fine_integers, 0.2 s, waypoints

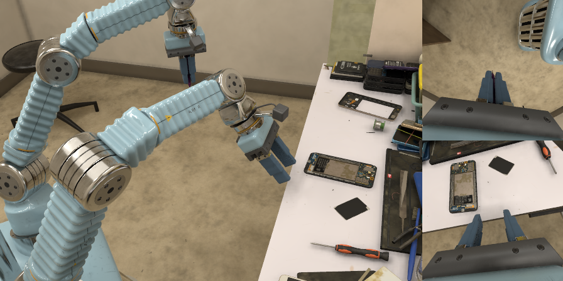R 591 -231 36, 42 -43 -80, -73 -69 0, 45. L 527 118 108, 0 -1 -100, -97 24 0, 7. Camera 166 -832 695, 31 72 -62, 90 -44 -6
59091,-23136,3562,25420,-10950,8495,4470,52691,11785,10824,19305,-24778,103,741

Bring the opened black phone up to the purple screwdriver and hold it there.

62582,-22850,3892,25224,-11255,8413,8470,52719,11770,10811,19298,-24774,101,0
